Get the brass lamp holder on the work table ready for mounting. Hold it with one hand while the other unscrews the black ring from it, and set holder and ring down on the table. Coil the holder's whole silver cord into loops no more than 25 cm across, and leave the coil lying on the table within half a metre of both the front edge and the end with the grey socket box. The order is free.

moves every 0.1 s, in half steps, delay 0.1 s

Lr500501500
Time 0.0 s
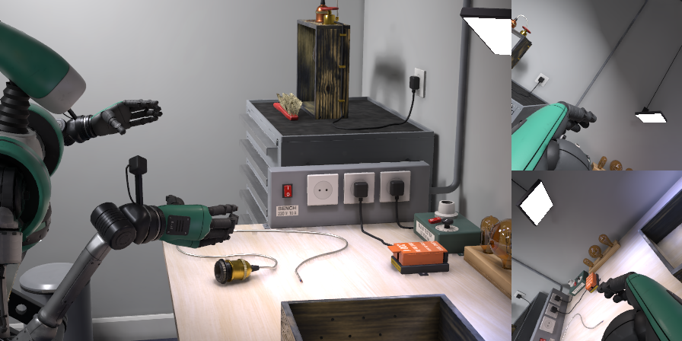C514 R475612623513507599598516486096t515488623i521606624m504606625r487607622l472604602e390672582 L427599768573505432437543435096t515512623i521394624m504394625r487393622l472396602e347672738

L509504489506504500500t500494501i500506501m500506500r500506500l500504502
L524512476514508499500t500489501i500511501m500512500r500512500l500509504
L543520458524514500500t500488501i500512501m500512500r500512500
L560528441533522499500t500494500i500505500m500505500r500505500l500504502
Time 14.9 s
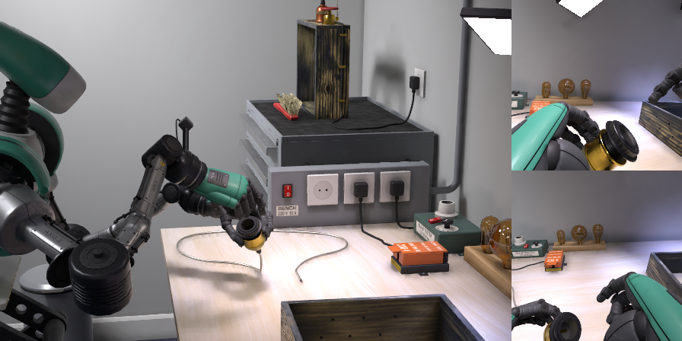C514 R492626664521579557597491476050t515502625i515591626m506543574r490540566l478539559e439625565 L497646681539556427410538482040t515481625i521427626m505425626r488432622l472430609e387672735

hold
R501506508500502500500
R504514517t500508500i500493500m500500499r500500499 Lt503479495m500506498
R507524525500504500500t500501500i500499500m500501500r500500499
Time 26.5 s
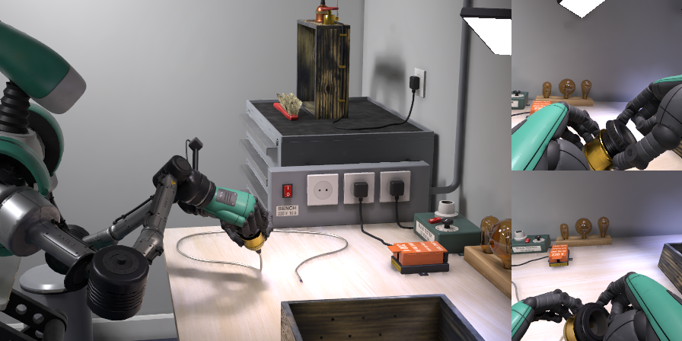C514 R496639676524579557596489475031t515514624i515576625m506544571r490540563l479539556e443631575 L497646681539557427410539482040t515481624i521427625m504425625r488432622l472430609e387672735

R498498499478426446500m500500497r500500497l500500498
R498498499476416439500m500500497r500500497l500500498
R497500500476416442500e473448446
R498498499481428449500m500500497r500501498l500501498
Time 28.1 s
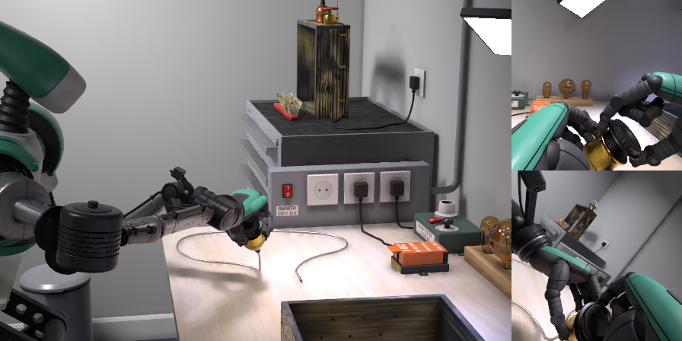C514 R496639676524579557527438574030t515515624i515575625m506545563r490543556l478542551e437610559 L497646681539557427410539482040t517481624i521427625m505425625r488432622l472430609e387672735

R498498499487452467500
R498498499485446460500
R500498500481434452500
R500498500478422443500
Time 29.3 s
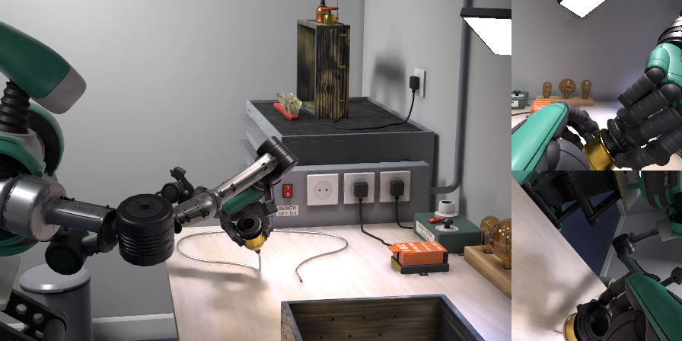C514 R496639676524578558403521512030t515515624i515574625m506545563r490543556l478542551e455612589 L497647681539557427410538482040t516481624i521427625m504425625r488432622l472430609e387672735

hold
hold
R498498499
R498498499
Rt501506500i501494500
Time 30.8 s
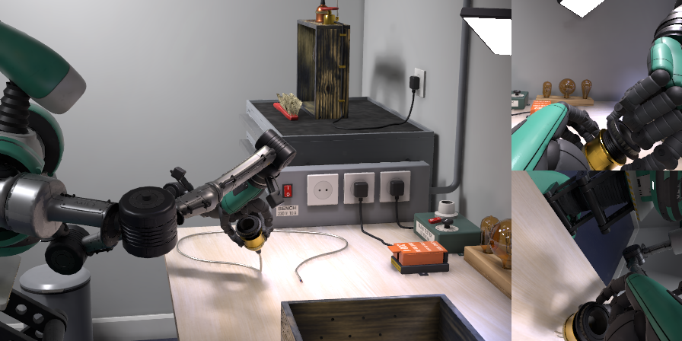C514 R496638676524579557404526506045t515506624i515588625m506544568r490543559l478540554e455610590 L497647681539557427409538482040t515481624i521427625m504425625r488432622l472430609e387672735

R500500500515552537500m500499504r500498504
R498500499524580558500r500500502l500500502e474540442
R500500497528590565500m500500501r500500502l501499502
R500498497528592565500m500500501e455536421
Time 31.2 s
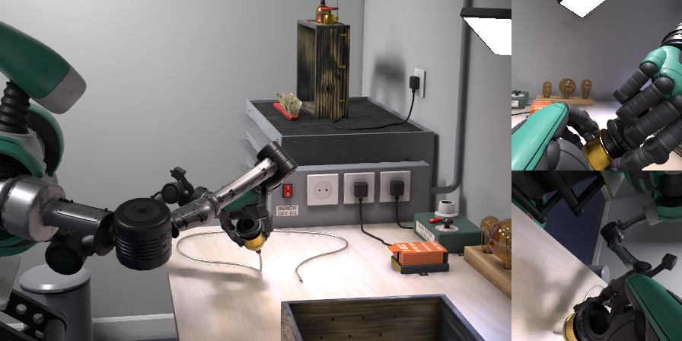C514 R496638676524579557412494546044t515506624i515587625m506543574r490540564l478540558e450617580 L497647681539557427409538482040t515481624i521427625m504425625r488432622l472430609e387672735

R498498499528592565500r500500502
R498498499528590565500r500501501
R498500499528590565500e449496428
R498500499526578555500
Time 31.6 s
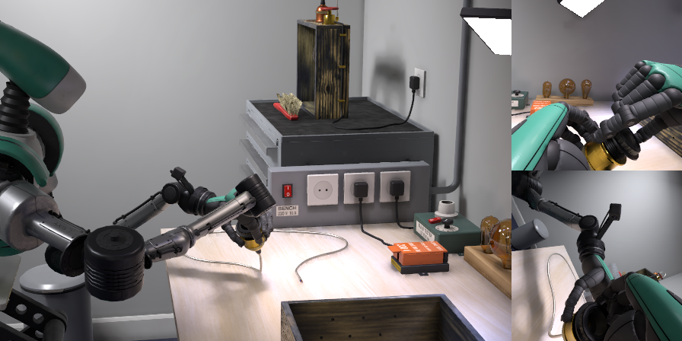C514 R496638676524579556472450582044t515506624i515587625m506543574r490540566l479539559e440620564 L497647681539557427409538482040t515481624i521427625m504425625r488432622l472430609e387672735

R496496499518550534500
R497498500510526519500
R500500500505518512500
R500500500505518510500
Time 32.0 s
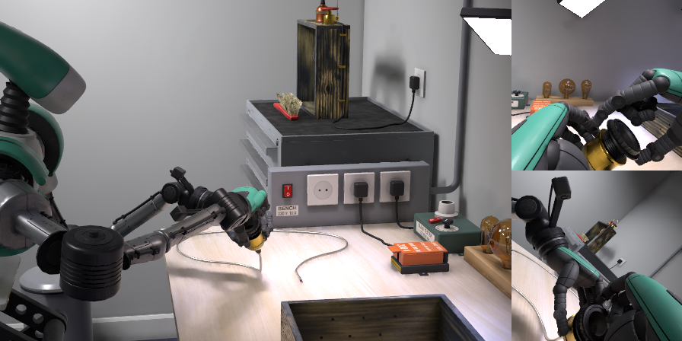C514 R496638676523579557513439578044t515506624i515587625m506543574r490540566l479539559e437616559 L497646681539557427410539482040t515481624i521427625m504425625r488432622l472430609e387673735

R500498500505518510500
R499498502505516512500
R499498502505516512500
R501500498505518512500
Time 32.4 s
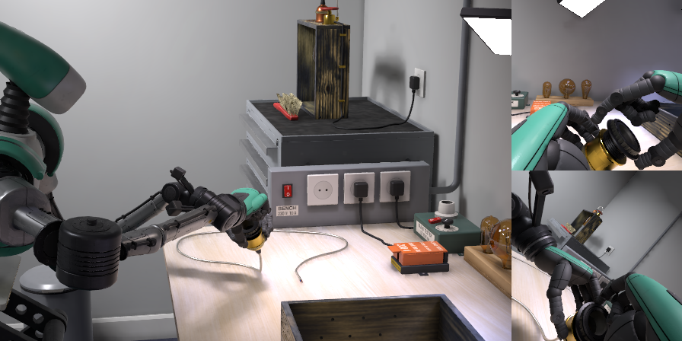C514 R496638676524579557527438574044t515506624i515587625m506543574r490540566l479539559e436612558 L497647681539557427410538482040t515481624i521427625m504425625r488432622l472430609e387673735

R498498499505516512500
R496498499505516512500e497498497
R497500500507526519500e491544495
R500500500510536525500
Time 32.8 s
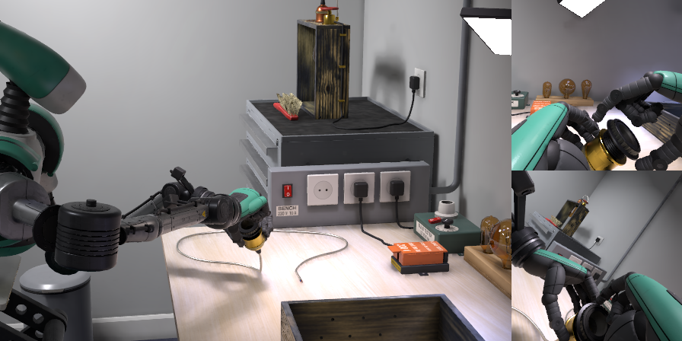C514 R496638676523579557540439568044t515506624i515587625m506543574r490540566l479539559e436606557 L497647681539557427410538482040t515481624i521427625m504425625r488432622l472430609e387673735

R504498498512542529500
R501498498513544530500
R500498500515554537500
R500498500522574551500
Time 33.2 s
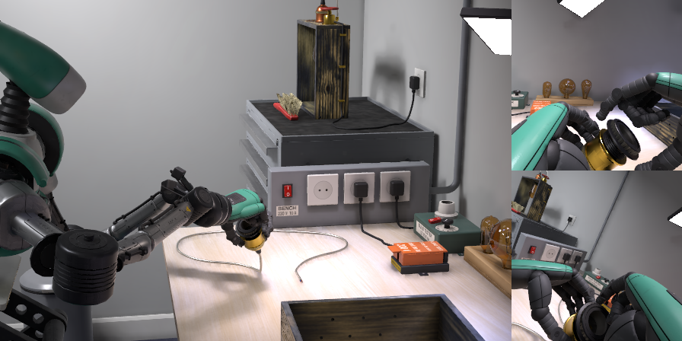C514 R496638676523579557569446547044t515506624i515587625m506543574r490540566l479539559e435619558 L497647681539557427409538482040t515481624i521427625m504425625r488432622l472430609e387672735

R500498500527588561500
R500498500527592563500
R497498503519570551500
R497500503509534526500
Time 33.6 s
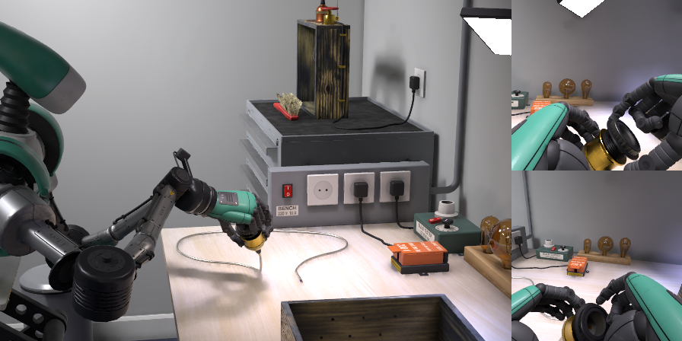C514 R496638675524578558597479488044t515506624i515587625m506543574r490540566l479539559e441630570 L497647681539557427409538482040t515481624i521427625m504425625r488432622l472430609e387672735

R499500502501510508500
R497500500
Lt503480496
hold
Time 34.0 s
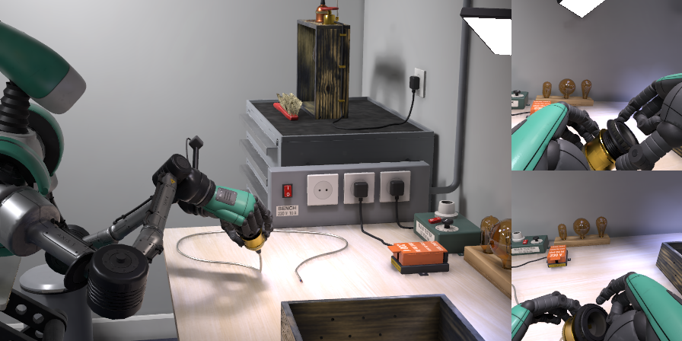C514 R496638675524578557596492472044t515506624i515587625m506543574r490540566l479539559e444631575 L497647681539557427410538482040t515481624i521427625m504425625r488432622l472430609e387672735

Rt500506500i500495500
Rt500511500i500489500
Rt500512500i500488500
Rt500501500i500499500
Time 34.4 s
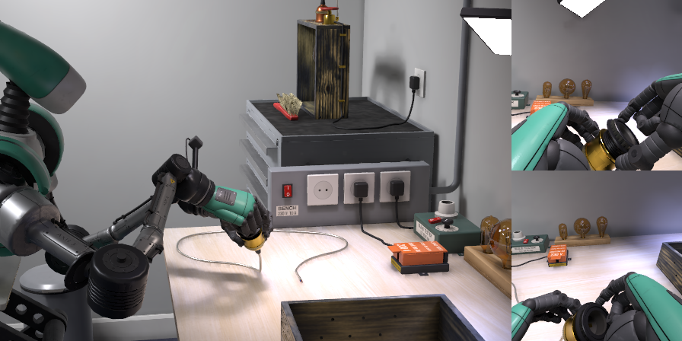C514 R496638676524579557596491472034t515513624i515580626m506543574r490540566l479539559e444631575 L497647681539557427409538482040t516481624i521427625m504425625r488432622l472430609e387672735

Rt500503500i500497500m500500499r500500499l500500499
Rt501507499i501492499m500500497r500500497l500500497
R500498500497488492500t500510499i501490499e493490483
R500498500491468476500t500512498i501487498m500500497r500500497l501500497
R500498497485446460500t500512499m500500497r500500497l501501498
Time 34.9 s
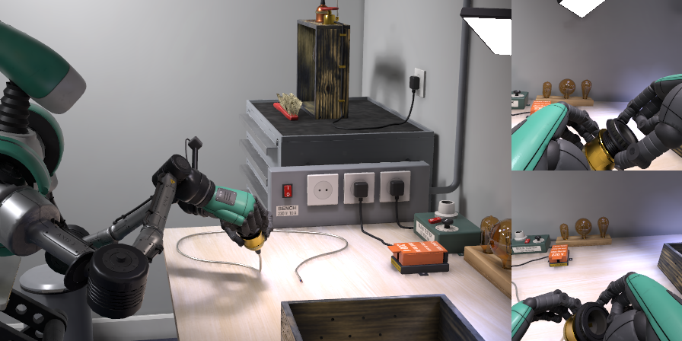C514 R496638676523579557597486479031t515515624i515578625m506544572r490540563l479539557e442629572 L497646681539557427410539482040t516481624i521427625m504425625r488432622l472430609e387672735

R500500497478426446500m500500497l501501498
R498498499475416441500m500500497r500500497l500500498
R497500500475416441500m500500497l500500498e474448448
R498498499481428449500m500500497r500500497l500500498
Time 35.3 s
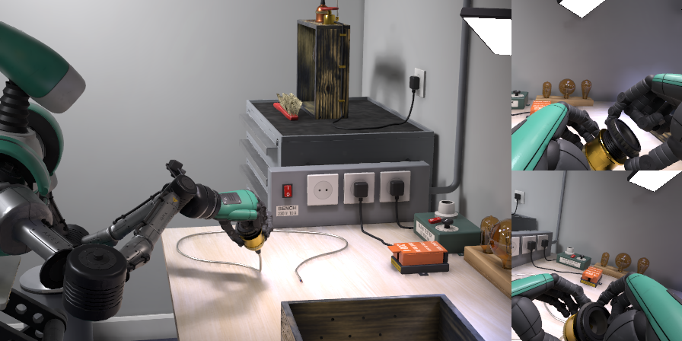C514 R496638676523579556586456527030t515516624i515577625m506544568r491540560l479540554e436626562 L497647681539557427410539482040t516481624i521427625m504425625r488432622l472430609e387672735

R500496497489454467500
R501496498496474480500m500500497r499501498l500501498
R500496500498482487500
R498498499496484489500
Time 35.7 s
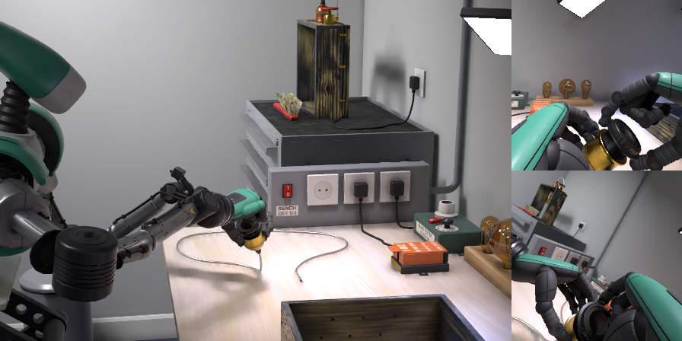C514 R496638676524579557553441560030t514516624i515577625m506544564r490541557l479541552e435615557 L497646681539557427410539482040t516481624i521427625m504425625r488432622l472430609e387672735

R498498499496484489500m500501499r500502499l500501499
R498498499496484489500
R500498500496484489500
R501498498494484489500e504472501
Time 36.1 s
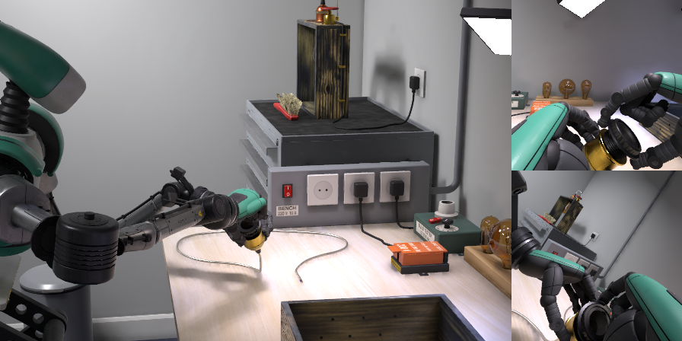C514 R496638676524579557541439568030t514516624i515577625m506545563r490542556l478542551e436606558 L497646681539557427410539482040t516481624i521427625m504425625r488432622l472430609e387672735

R501498498494486489500e502500501
R497498500496484489500e500522503
R499498502495478485500
R499498502490466475500
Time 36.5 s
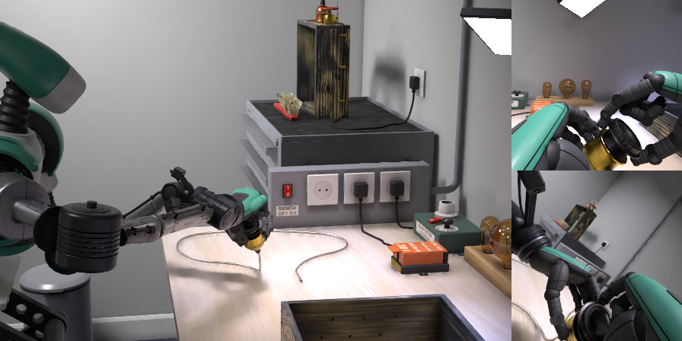C514 R496638676524579557530438573030t515516624i515577625m506545563r490542556l478542551e436607558 L497646681539557427410539482040t516481624i521427625m504425625r488432622l472430609e387672735

R498498499487454467500
R498498499485446460500
R500498500481432452500
R500498500476420442500 Lt500479495
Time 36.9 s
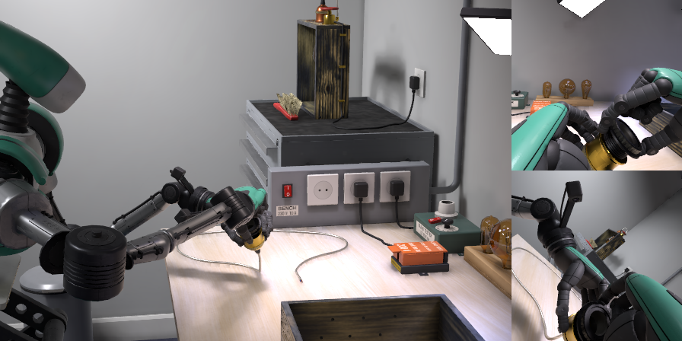C514 R496638676524579557491444582031t515515624i515577625m506545563r490542556l478542551e438619562 L497647681539557427409538482040t516481624i521427625m504425625r488432622l472430609e387672735

R499498502475414438500
R499498502473412437500e551474572
R498498499473412437500
R498498499472414438500
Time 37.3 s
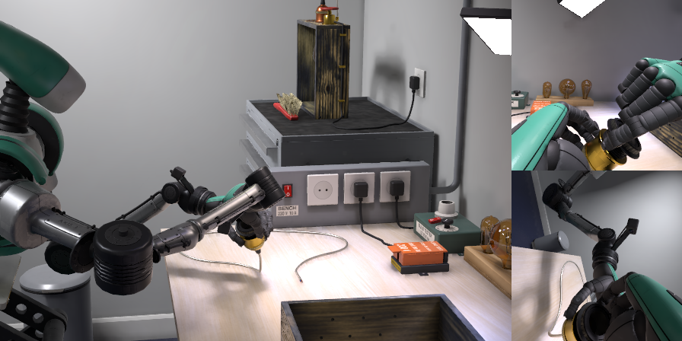C514 R496638676524578558420483557030t515515624i515577625m506545563r490542556l478542551e450617580 L497647681539557427409538482040t516481624i521427625m504425625r488432622l472430609e387673735

R500498500474424445500e529456560
R500498500477436453500
R500498497485460471500
R500498497494486489500
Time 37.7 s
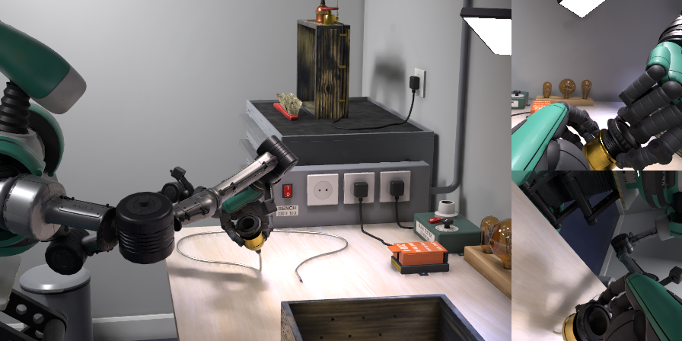C514 R496638676524578558403520512030t515515624i515577625m506545563r490542556l478542551e455611589 L497646681539557427410539482040t515481624i521427625m504425625r488432622l472430609e387673735

hold
R500498500498500499500
hold
Rt501510499i501492499
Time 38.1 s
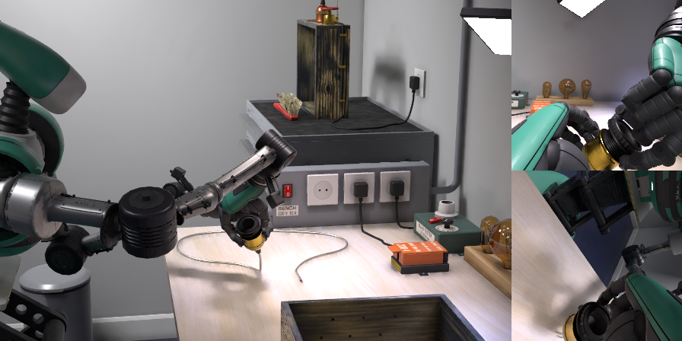C514 R496638676524579557403526505030t515516624i515577625m506545563r490542556l478542551e455610590 L497646681539557427410538482040t515481624i521427625m504425625r488432622l472430609e387673735

Rt500504500i500497500
Rt500499500i500501500
R498498499t500499500i500501500
Rt500498500i500501500
Rt500498500i500501500
Rt500495500i500504500m500500501r500500501l500500501
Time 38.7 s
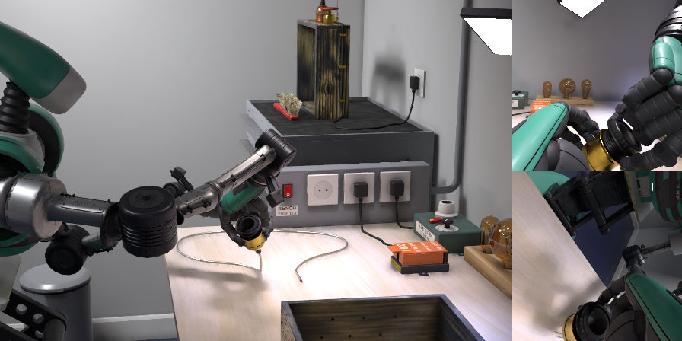C514 R496638676524579557403526505034t515513625i515579625m506545563r490542556l478542551e455610590 L497647681539557427409538482040t515481624i521427625m504425625r488432622l472430609e387673735

Rt500493500i500508500m500499505r500500503l500499503
Rt500495500m500498507r500499503l501497504
Ri500503500m500499507r500498507l500499504 Lt503480496m500507498
R500500500502504504500m500500506l500499502
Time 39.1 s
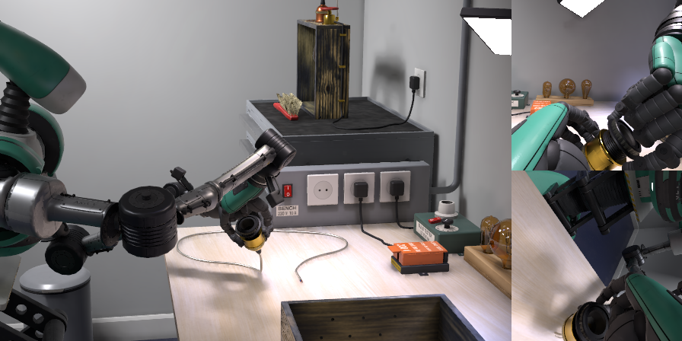C514 R496638676524579557403526505043t515507625i515587625m506543569r490542559l478540554e455610590 L497647681539557427409538482040t515481624i521427625m504425625r488432622l472430609e387673735

R500500500510534525500m500501504r500500504l500500502
R500500500521570548500r500500502e480532450
R498498499527586561500m500500501r500500502l501500502
R498498496528590565500
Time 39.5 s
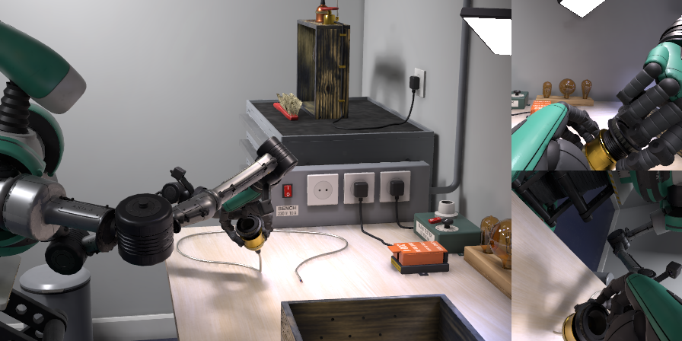C514 R496638676524579557405507531044t515506625i515587625m506544573r490541564l478540556e453614585 L497647681539557427409538482040t515481624i521427625m504425625r488432622l472430609e387672735

R498498499527592566500m500500501l500500502e452534421
R498498499528592565500l500500502
R498500499528592565500
R498498499530588563500e451486435
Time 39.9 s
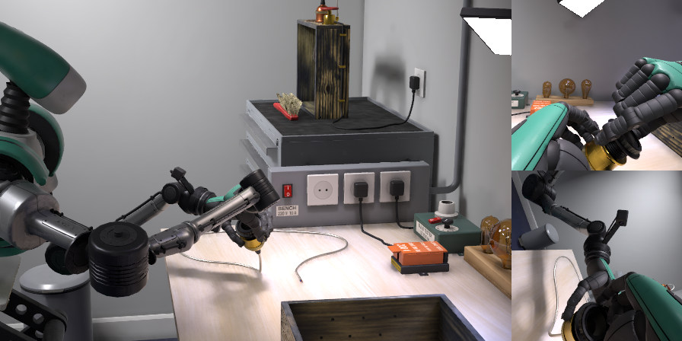C514 R496638676524579556462455581044t515506625i515587625m506544574r490540566l478539559e441621566 L497647681539557427409538482040t516481624i521427625m504425625r488432622l472430609e387673735

R497496500524564545500
R498496499513536525500
R497502500507520514500
R500500500505518512500
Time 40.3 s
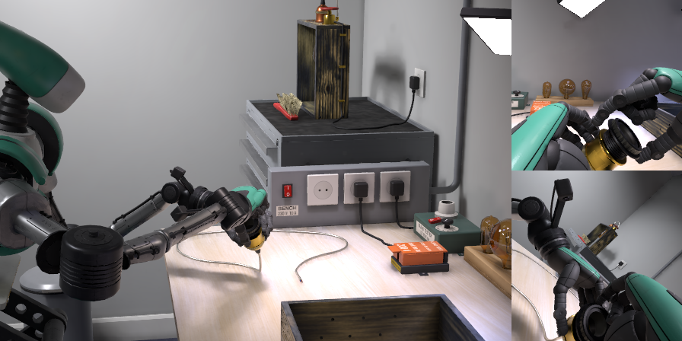C514 R496638675524579557511440579044t515506625i515587625m506544574r490540566l479539559e436616559 L497647681539557427410538482040t516481624i521427625m504425625r488432622l472430609e387672735

R500500500505518512500
R500498500505516512500
R497498500505516512500
R500500500504518511500
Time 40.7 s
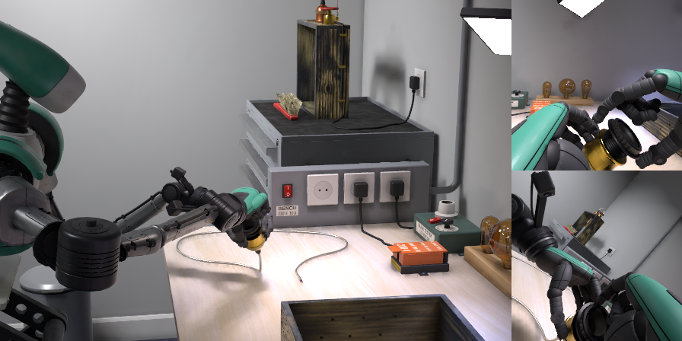C514 R496638675523579557525438575044t515506625i515587625m506544574r490540566l479539559e436612558 L497647681539557427409538482040t516481624i521427625m504425625r488432622l472430609e387672735

R500498500504518511500
R497498500505516512500e500478497
R497500500507520517500e494526495
R498502499510530522500
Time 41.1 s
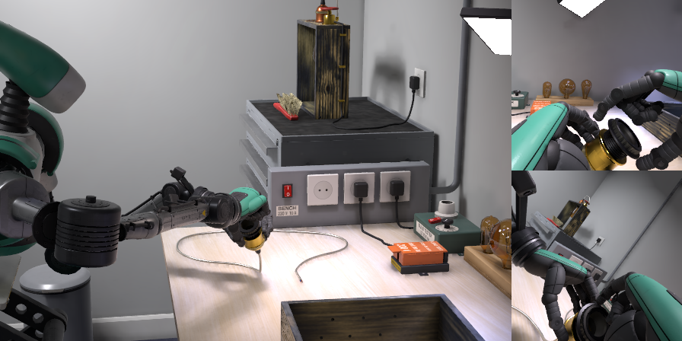C514 R496638676524579557539439569044t515506625i515587625m506544574r490540566l479539559e436604557 L497647681539557427410538482040t516481624i521427625m504425625r488432622l472430609e387672735

R503496497512538526500
R503498497510542528500
R502496501512542529500
R500498503518558540500
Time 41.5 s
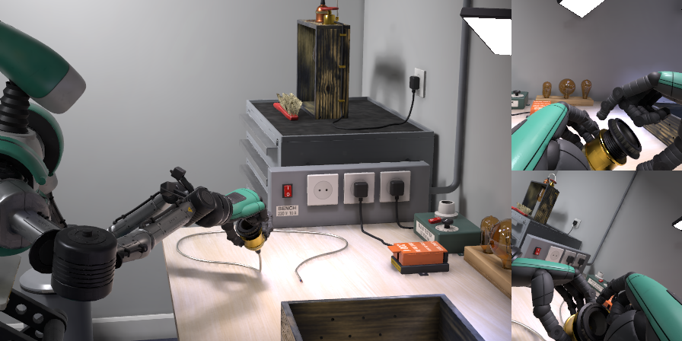C514 R496638675523579557569445548044t515506625i515587625m506544574r490540566l479539559e434620558 L497647681539557427409538482040t516481624i521427625m504425625r488432622l472430609e387672735

R500498500523578555500
R500498500525588562500e541538565
R499498502525588562500
R496500502515562543500
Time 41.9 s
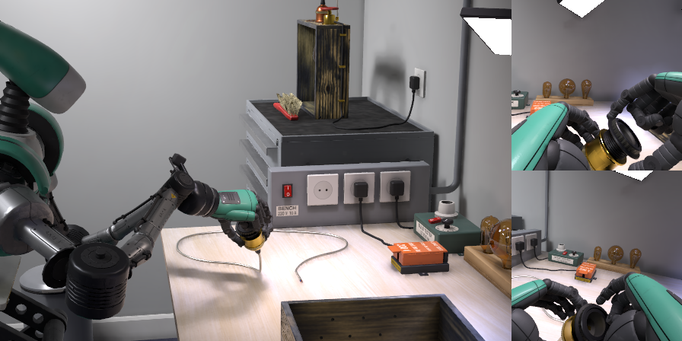C514 R496637675523578558596471500044t515506625i515587625m506544574r490540566l479539559e439627566 L497647681539557427409538482040t516481624i521427625m504425625r488432622l472430609e387672735

R496500502504526520500
hold
hold
Ri500498500
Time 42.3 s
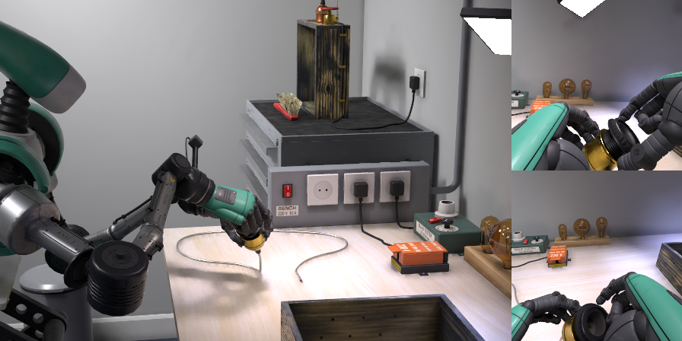C514 R496637675524579557596491472044t515506625i515587625m506544574r490540566l479539559e444629575 L497647681539557427409538482040t516481624i521427625m504425625r488432622l472430609e387672735

Rt500506500i500492500
Rt500511500i500487500
hold
Rt500504500i500499500
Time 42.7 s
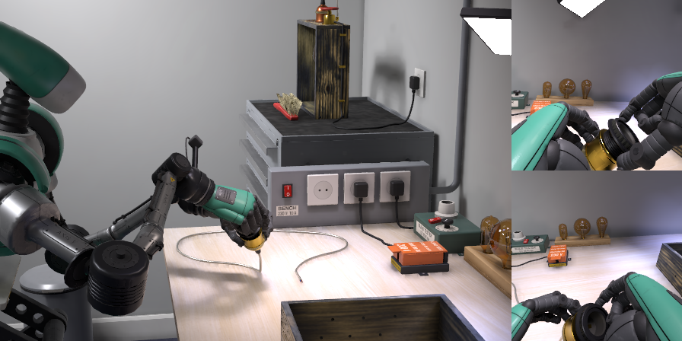C514 R496637675524579557596491472036t515511625i515580625m506544574r490540566l479539559e444629575 L497647681539557427409538482040t515481624i521427625m504425625r488432622l472430609e387672735

Rt501501500i501496500m500500499
Rt501506499i501491499m500500497r500500497l500500498
Rt501509499i501488499l501500497
R500500500501498498500m500500497r500500497
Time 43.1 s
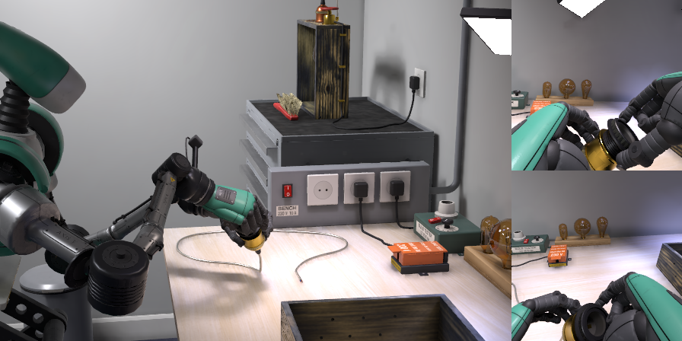C514 R496637675523579557596491473033t515513624i515578625m506544573r490540564l478540558e444629575 L497647681539557427410539482040t515481624i521427625m504425625r488432622l472430609e387672735

R500500500496482486500t500512499i501487498m500500497r500500497l501501498
R498498499488462471500m500500497r500500497l500500498e479486457
R498498499482440457500m500500497r500500497l500500498
R498498499477422445500t500513498m500500497r500500497l500500498
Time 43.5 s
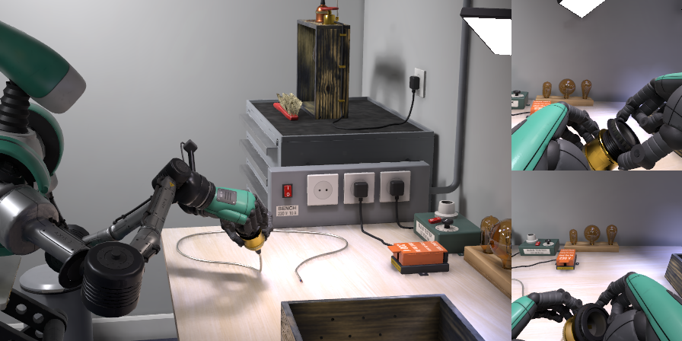C514 R496638676524579557597481486032t515513624i515576625m506544569r490540561l479540555e442628570 L497647681539557427410539482040t516481624i521427625m504425625r488432622l472430609e387672735

R498500499476416439500e461462439
R498500499478416440500m500500497r500501497l500501498
R500498497483436453500
R501494496491462471500t501509499m500500497l500501498
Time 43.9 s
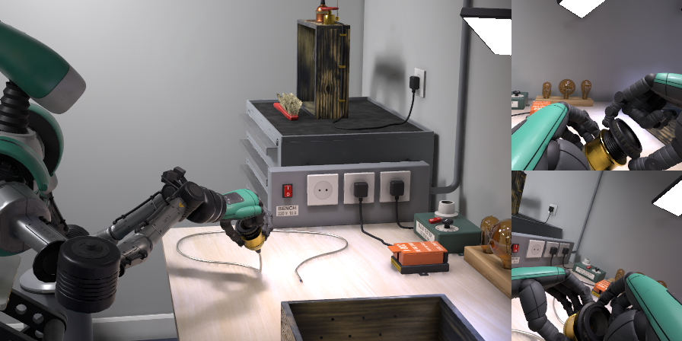C514 R495638676523580556572447545029t515516624i515576625m506544566r490541558l479540553e435620559 L497646681539557427410539482040t515481624i521427625m504425625r488432622l472430609e387672735

R498496499495478485500m500501498r499501499
R500496500496484489500
R498496499496484489500
R498496499496486489500t500510499r500502499
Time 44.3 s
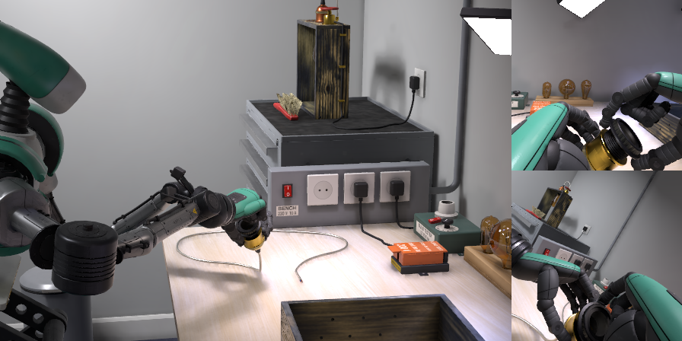C514 R496638676524579556550440563030t515515624i515575625m506545563r490542556l478541551e435612557 L497646681539557427410539482040t516481624i521427625m504425625r488432622l472430609e387672735

R497496500496486489500
R498498499496484489500
R501498498496486489500
R501496498496486489500e503492503
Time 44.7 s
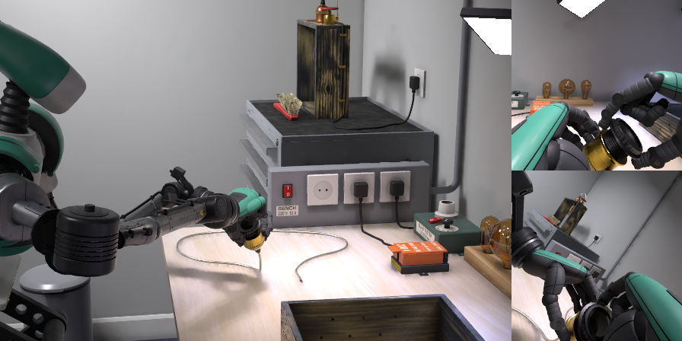C514 R496638675524579557538439569030t514515624i515575625m506545563r490543556l478541551e436604558 L497646681539557427410539482040t516481624i521427625m504425625r488432622l472430609e387672735

R498496499495484490500
R498496499495482488500 Lt500479496m500505499
R498498499492470479500
R498498499488456468500
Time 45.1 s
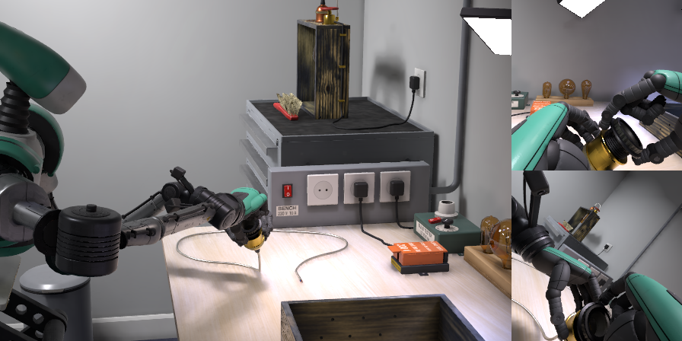C514 R496638675524579556526439575031t514515624i515575625m506545563r490543556l478541551e436609558 L497646681539557427410539482040t517481625i521427625m504425625r488432622l472430609e387673735

R498496499486446461500
R500496500483434453500
R500496500478422443500e540512557
R500498500475414438500
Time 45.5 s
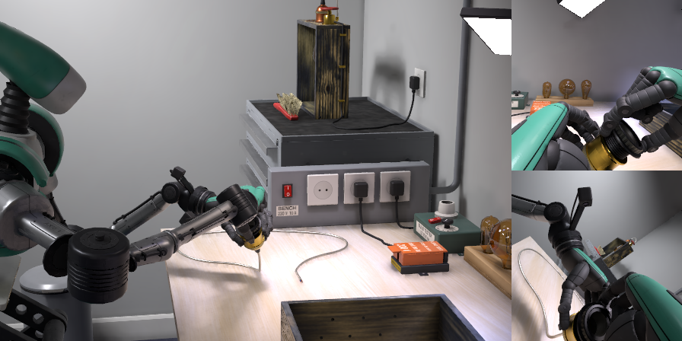C514 R496638675524579557479447582031t515515624i515575625m506545563r490543556l478541551e440620564 L497646681539557427410539482040t516481625i521427625m504425625r488432622l472430609e387673735

R499496502473412437500
R497498500473412437500e547466574
R498498499473414437500
R498496499475420443500
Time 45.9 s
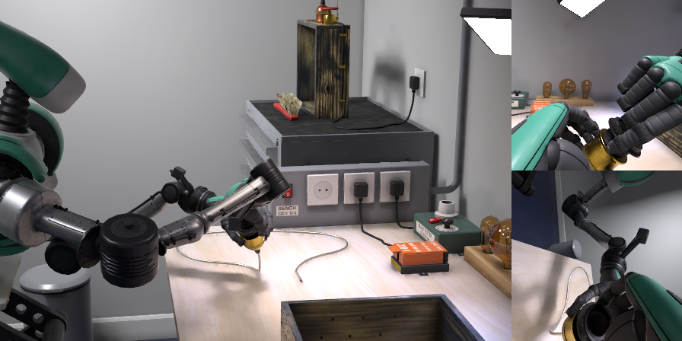C514 R496638675524578558412493547030t515515624i515575625m506545563r490543556l478541551e452615582 L497646681539557427409538482040t517481625i521427625m504425625r488432622l472430609e387672735

R498496499479432452500
R498496499485456468500e512470526 Lt499479495
R498498499491482486500
hold
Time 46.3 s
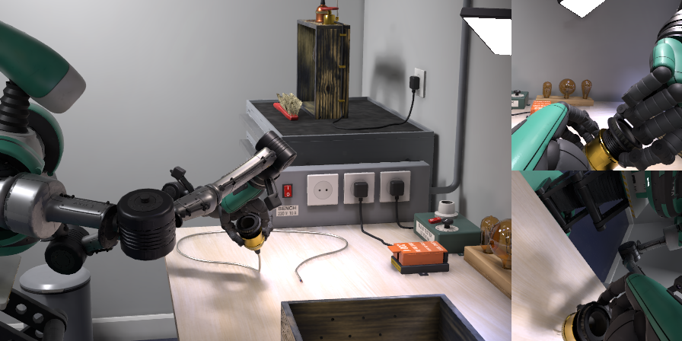C514 R496638676524578558403525506030t515515624i515575625m506545563r490543556l478541551e455609589 L497646681539557427409538482040t517481625i521427625m504425625r488432622l472430609e387672735

hold
Rt501507499i501493499
Rt500502500i500498500
Rt500499500i500501500
